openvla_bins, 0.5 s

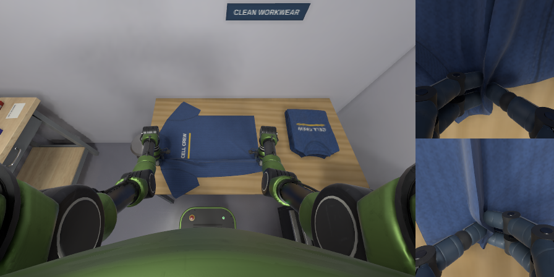R 316 132 1031, 0 44 90, -1 -90 44, 0, tips 0 -6 142, 12 7 144, -12 7 144. L -297 133 1031, 0 44 90, 1 90 -44, 0, tips 0 9 143, 12 -9 144, -12 -8 144. Base. Head 0 62. Camera 1002, 0 -47 -88

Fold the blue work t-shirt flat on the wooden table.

128 114 106 149 129 128 0 128 128 128 128 128 128 128 128 128 128 117 105 149 128 128 0 128 128 128 128 128 128 128 128 128 128 128 128 128 128
